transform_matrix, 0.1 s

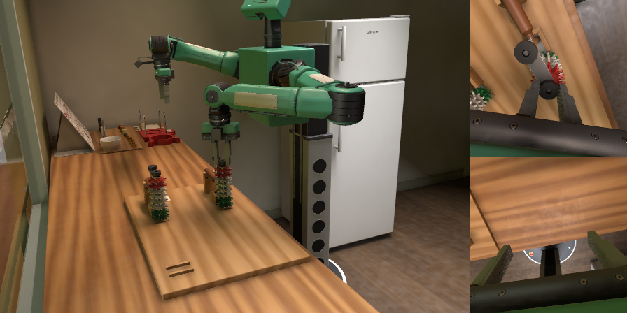R 493 -86 310, 0 0 -100, 0 -100 0, 110. L 410 408 176, -1 0 -100, -82 57 1, 26. Base. Camera 768 1620 580, -30 -91 -30, -94 33 -4
right matrix: 1.000 0.000 -0.002 0.493 0.000 -1.000 -0.002 -0.086 -0.002 0.002 -1.000 0.310; gripper: 0.110
left matrix: -0.566 -0.824 -0.013 0.410 -0.824 0.566 0.004 0.408 0.004 0.013 -1.000 0.176; gripper: 0.026
base: 0.000 0.000 0.000

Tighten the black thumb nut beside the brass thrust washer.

right matrix: 1.000 0.000 -0.002 0.494 0.000 -1.000 -0.003 -0.086 -0.002 0.003 -1.000 0.310
left matrix: -0.895 -0.446 -0.020 0.410 -0.446 0.895 0.003 0.408 0.016 0.012 -1.000 0.176; gripper: 0.000
